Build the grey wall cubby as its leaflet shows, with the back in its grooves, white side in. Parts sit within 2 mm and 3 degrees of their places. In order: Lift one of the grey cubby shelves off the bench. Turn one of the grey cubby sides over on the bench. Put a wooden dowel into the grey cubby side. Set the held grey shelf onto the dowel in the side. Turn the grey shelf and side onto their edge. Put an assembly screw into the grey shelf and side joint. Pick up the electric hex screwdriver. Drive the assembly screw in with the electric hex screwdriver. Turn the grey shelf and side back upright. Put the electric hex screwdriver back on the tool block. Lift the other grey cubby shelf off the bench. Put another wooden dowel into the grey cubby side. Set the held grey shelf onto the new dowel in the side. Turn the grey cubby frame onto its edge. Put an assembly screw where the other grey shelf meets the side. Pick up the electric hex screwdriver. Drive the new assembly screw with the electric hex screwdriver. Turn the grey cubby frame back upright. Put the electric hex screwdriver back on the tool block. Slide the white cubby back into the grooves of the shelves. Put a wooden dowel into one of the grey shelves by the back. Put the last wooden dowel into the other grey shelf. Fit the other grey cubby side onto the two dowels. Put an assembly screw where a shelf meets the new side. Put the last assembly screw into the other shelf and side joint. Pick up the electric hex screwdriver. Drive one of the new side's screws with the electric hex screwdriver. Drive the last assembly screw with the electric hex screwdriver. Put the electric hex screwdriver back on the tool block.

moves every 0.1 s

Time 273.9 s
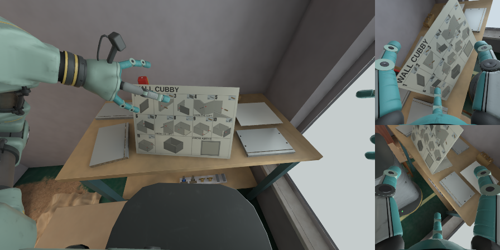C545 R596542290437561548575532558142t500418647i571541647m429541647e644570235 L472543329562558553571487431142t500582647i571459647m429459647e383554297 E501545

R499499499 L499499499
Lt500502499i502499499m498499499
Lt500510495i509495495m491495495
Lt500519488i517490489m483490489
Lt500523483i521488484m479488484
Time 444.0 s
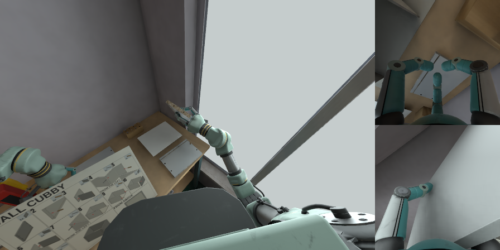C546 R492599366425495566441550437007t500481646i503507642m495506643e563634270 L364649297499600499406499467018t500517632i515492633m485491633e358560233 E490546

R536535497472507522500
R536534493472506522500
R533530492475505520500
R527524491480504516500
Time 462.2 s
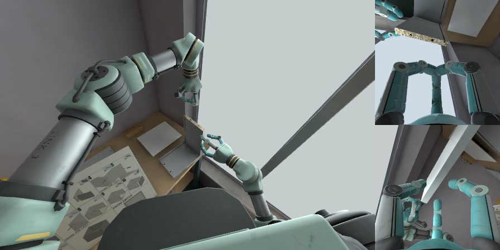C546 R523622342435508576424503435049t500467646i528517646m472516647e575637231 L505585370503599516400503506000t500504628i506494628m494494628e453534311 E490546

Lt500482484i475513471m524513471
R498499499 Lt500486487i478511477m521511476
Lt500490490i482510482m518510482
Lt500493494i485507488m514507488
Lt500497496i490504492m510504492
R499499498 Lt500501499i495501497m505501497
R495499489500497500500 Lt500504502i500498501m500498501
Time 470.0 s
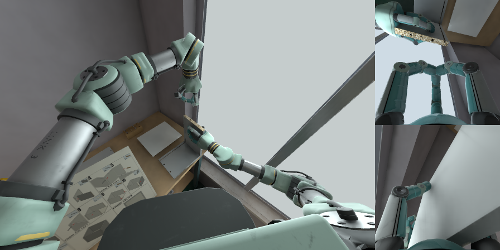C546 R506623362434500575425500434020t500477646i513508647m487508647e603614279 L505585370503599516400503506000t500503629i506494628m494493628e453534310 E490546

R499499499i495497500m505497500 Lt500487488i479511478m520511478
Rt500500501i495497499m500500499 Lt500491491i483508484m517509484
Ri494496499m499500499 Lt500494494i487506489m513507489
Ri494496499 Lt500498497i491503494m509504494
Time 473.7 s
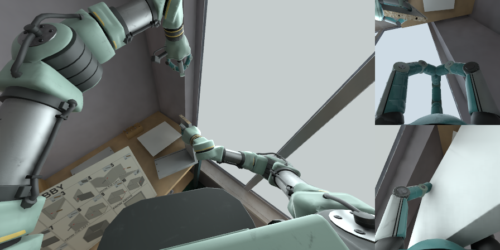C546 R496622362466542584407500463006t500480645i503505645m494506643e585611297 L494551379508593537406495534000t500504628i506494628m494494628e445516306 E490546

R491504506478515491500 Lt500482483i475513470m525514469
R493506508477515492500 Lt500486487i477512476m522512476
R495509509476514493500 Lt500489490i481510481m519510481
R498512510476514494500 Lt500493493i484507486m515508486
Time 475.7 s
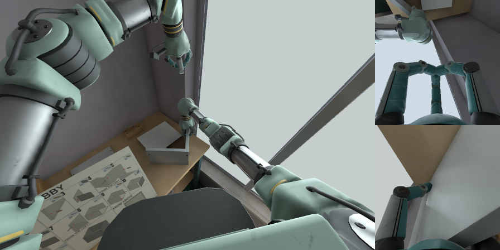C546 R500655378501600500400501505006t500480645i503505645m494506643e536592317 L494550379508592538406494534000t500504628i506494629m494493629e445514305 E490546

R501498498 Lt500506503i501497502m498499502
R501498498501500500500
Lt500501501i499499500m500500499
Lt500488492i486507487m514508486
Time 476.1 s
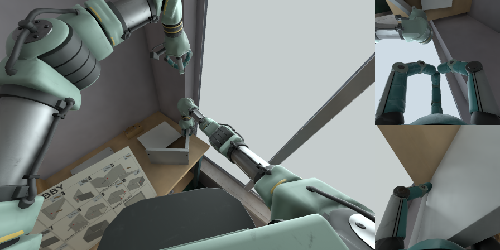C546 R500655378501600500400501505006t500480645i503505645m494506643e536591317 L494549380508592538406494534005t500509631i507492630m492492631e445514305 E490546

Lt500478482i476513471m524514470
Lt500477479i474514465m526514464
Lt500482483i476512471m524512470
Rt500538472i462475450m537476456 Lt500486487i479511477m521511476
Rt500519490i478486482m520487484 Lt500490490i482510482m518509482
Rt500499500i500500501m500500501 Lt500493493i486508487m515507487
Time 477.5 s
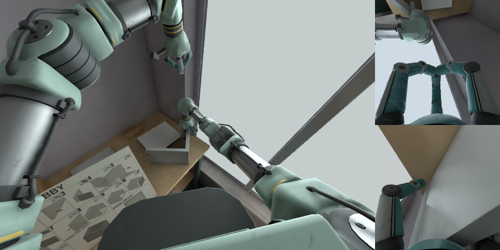C546 R501655378501600500400501505050t500465646i528517646m473516646e536591317 L494550380508592538406494534000t500504628i506494628m493494628e445514305 E490546

Lt500480482i475514469m525515468
Lt500485487i478512476m522512476
Lt500489490i481510481m519510481
Lt500492493i485508486m515508486
Lt500496495i489505491m511505491
Lt500499499i494502496m506502496
Lt500503501i499499500m501499500
Lt500505502i502497502m498497502
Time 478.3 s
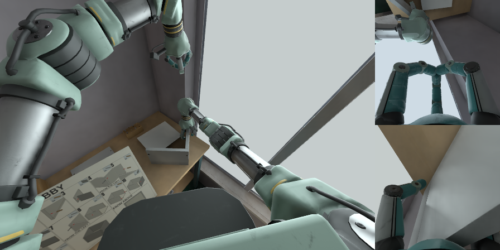C546 R501655378501600500400501505050t500467647i528517646m472517646e536591317 L494550380508592538406494534000t500505629i506493629m493494629e445514305 E490546

Lt500504502i502498502
Lt500501501i500499501m500499500
Lt500488492i485509487m515509486
Lt500479481i475516470m526516470
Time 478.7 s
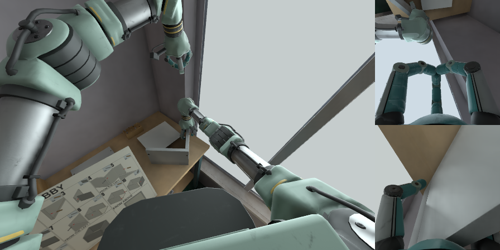C546 R501655378501600500400501505050t500467647i528517646m472517646e536591317 L494550380508592538406494534000t500505629i505494629m493494628e445514305 E490546

Lt500478478i473517463m528516464
Lt500482482i475514469m526514469
Lt500485486i478512475m523512475
Lt500488489i480511480m520511480
R500494497 L499496495500501499500t500491491i484508484m516508484
R500487497 L499491491501501497500t500502498i496501495m505501495
R500472497 L497481483501501494500t500512503i508494503m492494503
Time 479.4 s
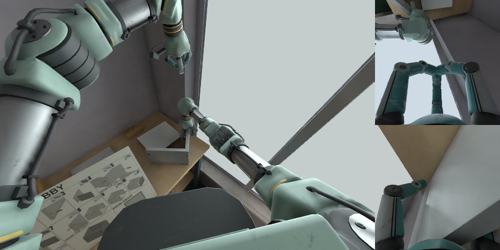C546 R500654378501600500400501505050t500467647i528517646m472517646e536591317 L494549379509592538406495535000t500505629i505494629m493495628e444514305 E490546

R500456497 L496469474503501491500t500514504i512491504m489492504
R499444497 L494458466504501489500
R498437496 L494450460505500488500i506497503m494496503e460489489
R497438490500501501500 L494446455506500488500t500501500i501501501m499500501
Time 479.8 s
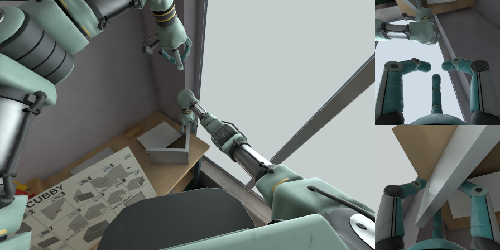C546 R500643378501600500400501505050t500467647i528517646m472517646e538589318 L493541372517590540407501536023t500518632i515487632m484488632e433510302 E490546

R496442483501502502500e511489507 L495445452506499488500t500499500m501502501
R493448472502504504500e527492507 L495445450507499490500i499503500
R491453461504505506500e543487511 L496447447507499492500i499502500m502502500
R487457451504505509500e551482512 L496449446508499494500t500499500i499502500
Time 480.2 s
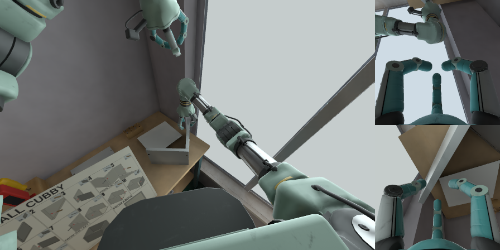C546 R498624373498600503400497508050t500467647i528517646m472517646e545587321 L492522357527584547407511535020t500517633i515489633m484489633e423505297 E490546

R485460443503504511500 L495453445508498496500m501502500
R481462438501502513500 L495461452507498498500t500499500i499501500
R477464436501501515500 L494470462505498499500i499501500m501501500
R472467435501499517500 L496481476i499501500m501501500
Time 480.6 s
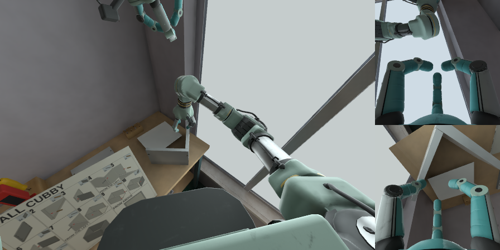C546 R492613356486599508402485511050t500467647i528517646m472517646e559582324 L490510343529579555407511534018t500516633i514490633m485491633e416499291 E490546

R467471435500499518500e505509496 L497489487
R462477435499499519500 Lt500499500i499501500
R457482436498499519500
R453487436498500520500 Li500501500
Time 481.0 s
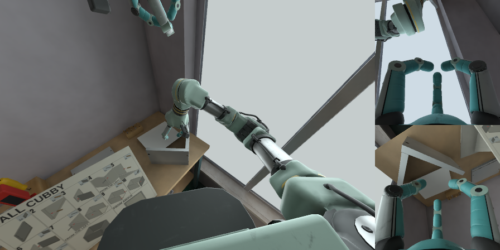C546 R483605340470595509405469510050t500467647i528517646m472517646e559585322 L490507340529578555407511534016t500516633i514491633m486492633e415497289 E490546

R450491436497501519500e470532485 Li500501500
R451494437496501520500e467538479
R454495439494500520500e466543474
R463495447494499519500
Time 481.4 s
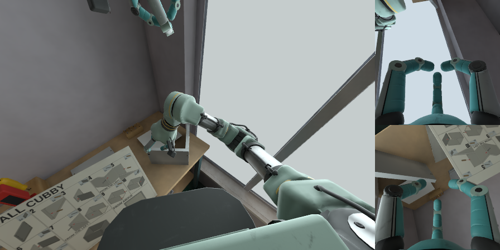C546 R466603319450586506415449512050t500467647i528517646m472517646e551595318 L490507340529578555407511534015t500515633i514492633m486492633e415497289 E490546

R474495459494498516500
R485496473
hold
R498498493499499503500
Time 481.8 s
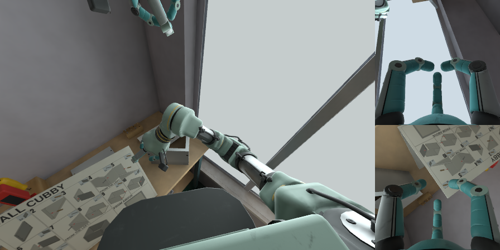C546 R459602309439579501422439514050t500467647i528517646m472517646e546603312 L489507340529578555407511534015t500515633i514492633m486492633e415497289 E490546

L501499499
hold
hold
hold
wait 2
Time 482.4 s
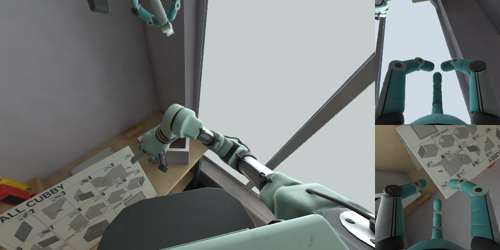C546 R459602308437578500423438514050t500467647i528517646m472517646e546603311 L490507340529578555407511534015t500515633i514492633m486492633e416497289 E490546

R502499500 L502498499
hold
hold
hold
hold
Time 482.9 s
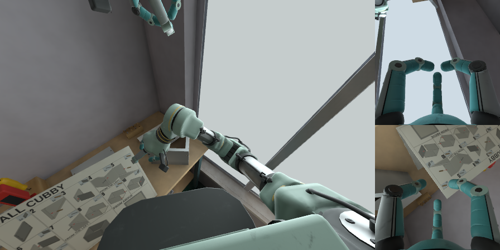C546 R459602308437578500423438514050t500467647i528517646m472517646e546604311 L490507340529578555407511534015t500515633i514492633m486492633e416497289 E490546

hold
B501499495
B502498484
R501499499 B503496468
B504494453
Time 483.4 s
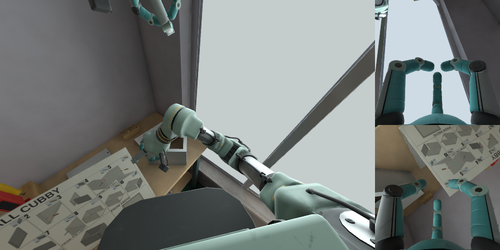C546 R459602309438578500423438514050t500467647i528517646m472517646e547604312 L490507341529578555407511534015t500515633i514492633m486492633e417497290 E490546

B506492440
B507491430
B508490423
B508489420
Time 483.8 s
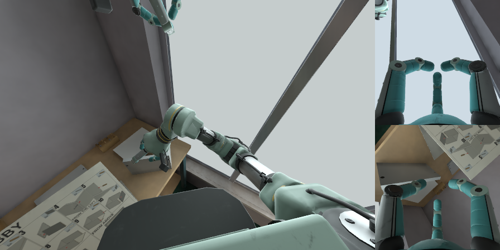C546 R459602309438578500423438514050t500467647i528517646m472517646e547604311 L490507341529578555407511534015t500515633i514492633m486492633e416497289 E490546

B508489421
B507490425
B506491433
B505492444
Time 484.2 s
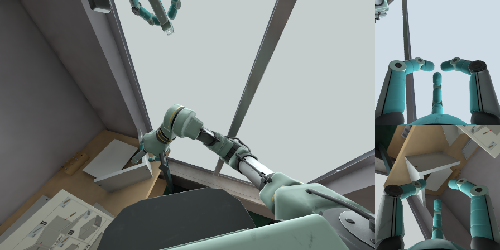C546 R459602308437578500423438514050t500467647i528517646m472517646e546604311 L490507340529578555406511534015t500515633i514492633m486492633e416497289 E490546

B504494457
B503497472
L498499498
hold
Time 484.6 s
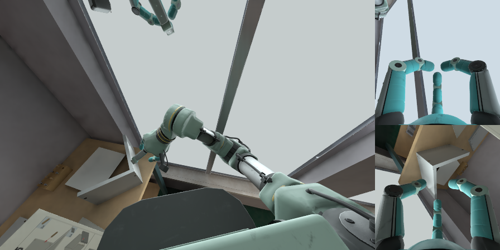C546 R459602308437578500423438514050t500467647i528517646m472517646e546604311 L490507340529578555406511534015t500515633i514492633m486492633e415496289 E490546

hold
hold
hold
hold
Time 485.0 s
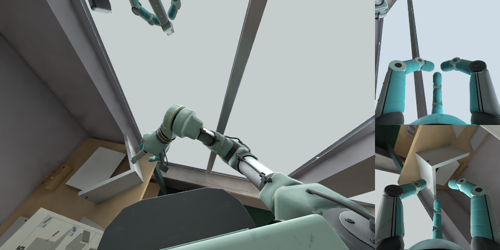C546 R459602308438578500423438514050t500467647i528517646m472517646e547604312 L490507340529578555407511534015t500515633i514492633m486492633e416497290 E490546

E503499
E519498
E548496
E584493
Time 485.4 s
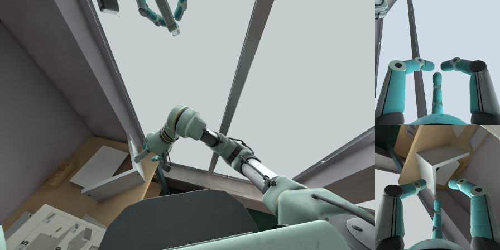C546 R464602311438578503424438518050t500467647i528517646m472517646e551604309 L496507341532578553409511539015t500515633i514492633m486492633e419497294 E493546

E617490
E638489
E645488
E637489
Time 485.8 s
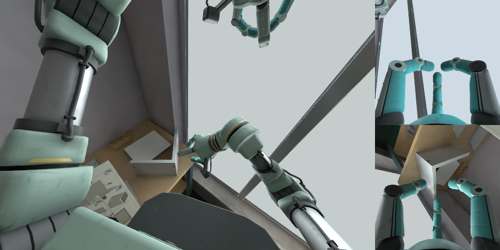C544 R502603318444578529438438548050t500467647i528517646m472517646e581605280 L544508332551578535433511573015t500515633i514492633m486492633e455498321 E517544

E614491
E579493
hold
hold
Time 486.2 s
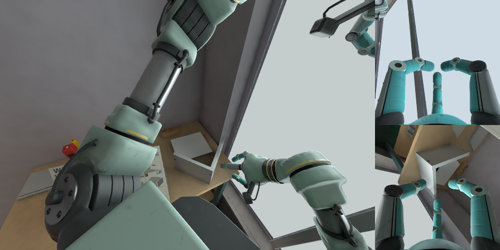C541 R544604307464578551466438571050t500467647i528517646m472517646e597606237 L588509300562578508473511596015t500515633i514492633m486492633e503499331 E545541

hold
hold
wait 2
L498500500
L495505504500499501500
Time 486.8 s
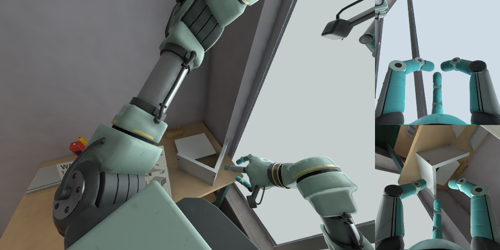C541 R546604306465578552468438572050t500467647i528517646m472517646e597606235 L589509298562578507476511596015t500515633i514492633m486492633e506499331 E546541

L490513510500497502500
L481526521500494504500
L472538532500491505500
L465547540499489506500
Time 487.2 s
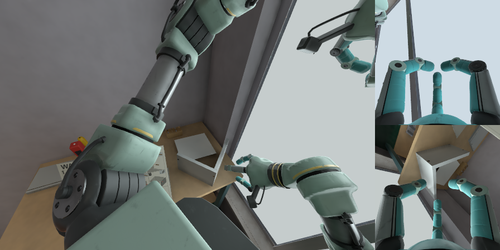C541 R546604306465578552468438572050t500467647i528517646m472517646e597606235 L584517305559580511469510595015t500515633i514492633m486492633e502502335 E546541

L460552545498488506500
L458554546498487506500
L457555546498486506500
L457555546498485505500
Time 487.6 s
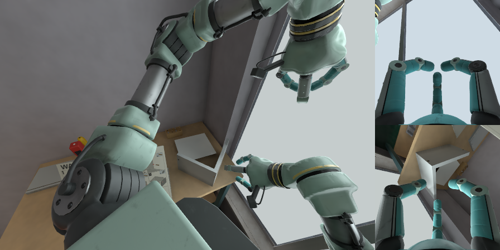C541 R546604305465578552468438572050t500467647i528517646m472517646e597606235 L572534319552584516456510589015t500515633i514492633m486492633e491511345 E546541

L457555545497485505500
L456554546497484504500
L456554546496484504500
L456553546496484503500
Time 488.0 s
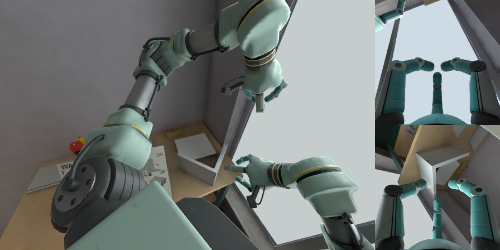C541 R546604305465578552468438572050t500467647i528517646m472517646e597606235 L559550334546586521442511581015t500515633i514492633m486492633e477523353 E546541

L456553545496484502500
L455553545496484502500
L455552544495484502500
L455552545495483502500
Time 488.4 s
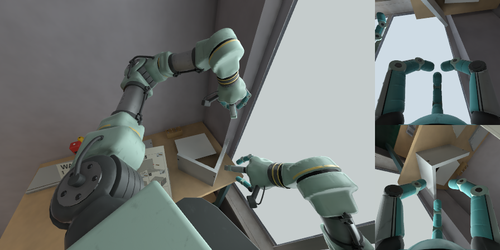C541 R546604305465578552468438572050t500467647i528517646m472517646e597606235 L545567348540588524429514569015t500515633i513492633m486492633e461535356 E546541

L454552544494483502500
L454552545494483502500
L453552545494483502500
L453552545494484502500
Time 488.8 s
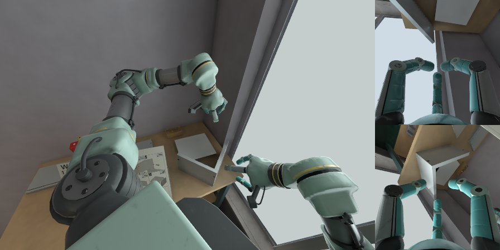C541 R546604305465578552468438572050t500467647i528517646m472517646e598606235 L532583362534591524418516555015t500515633i513492633m486492633e445545355 E546541

L452552544494484502500
L452552543494484502500
L452552543493484503500
L451552542493484503500
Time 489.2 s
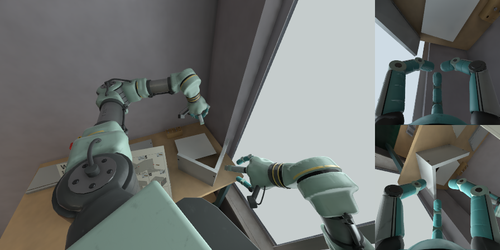C541 R546604305465578552468438572050t500467647i528517646m472517646e598606234 L517599376528593523410518539015t500515633i513492633m486492633e433552351 E546541

L451552541492484504500
L450551540492485504500e483508492
L450551539492485505500
L450550538492486505500
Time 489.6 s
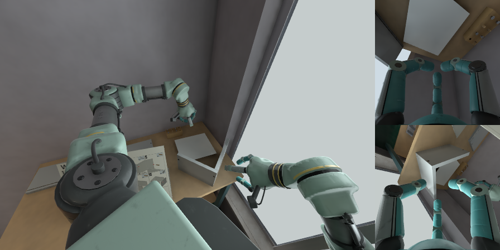C541 R546604305465578552468438572050t500467647i528517646m472517646e598606234 L502616388521596518404516523015t500515633i513492633m486492633e426555348 E546541

L450550537492486506500
L449550535492486506500
L449549533492487507500
L449549531492488507500
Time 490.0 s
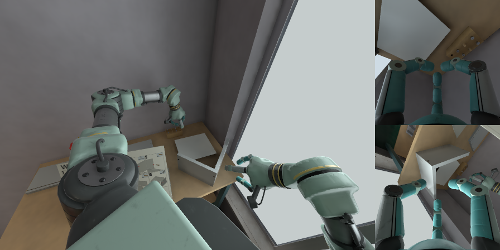C541 R546604305465578552468438572050t500467647i528517646m472517646e598606234 L489629398514598513401512510015t500515633i513492633m486492633e426558348 E546541

L450548529491488508500
L451546527492489508500
L454542525492490508500
L461534519494492506500
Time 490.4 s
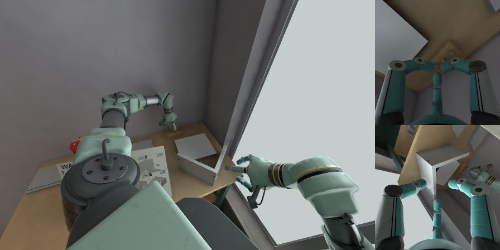C541 R546604305465578552468438572050t500467647i528517646m472517646e598606234 L472646408504600503400504496015t500515633i513492633m486492633e431564349 E546541

L471525513495494505500
L482514507
L491506502
hold
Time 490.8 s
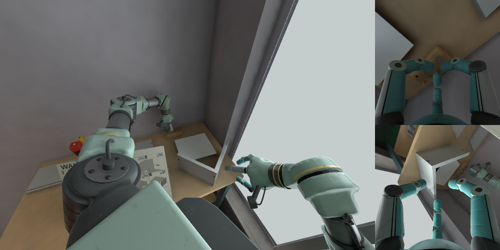C541 R546604305465578552468438572050t500467647i528517646m472517646e598606234 L466651411500600500400500492015t500515633i513492633m486492633e436567350 E546541

hold
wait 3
L501498499
hold
hold
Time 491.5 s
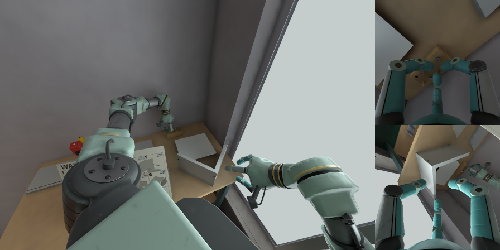C541 R546604305465578552468438572050t500467647i528517646m472517646e598606234 L466651411500600500400500492015t500515633i513492633m486492633e437568351 E546541

L501497498
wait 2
L500498498
hold
L499501498
L499506498
L498512498
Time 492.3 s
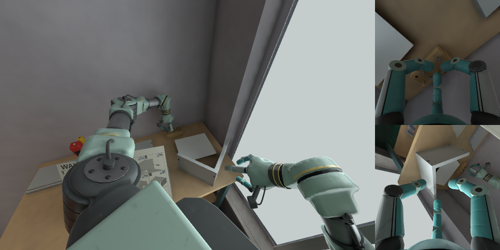C541 R546604305465578552468438572050t500467647i528517646m472517646e598606234 L466651411500600500400500492015t500515633i513492633m486492633e437568351 E546541

L498518498
L498519498
L499518498
L499515498
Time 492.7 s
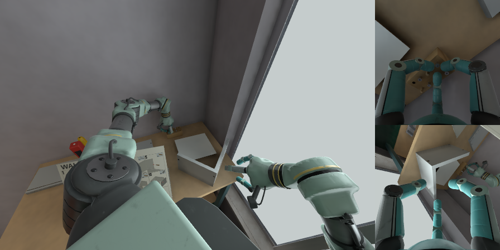C541 R546604305465578552468438572050t500467647i528517646m472517646e598606234 L466657411500600500400500492015t500515633i513492633m486492633e439571351 E546541

L500511498
L500507498
hold
hold
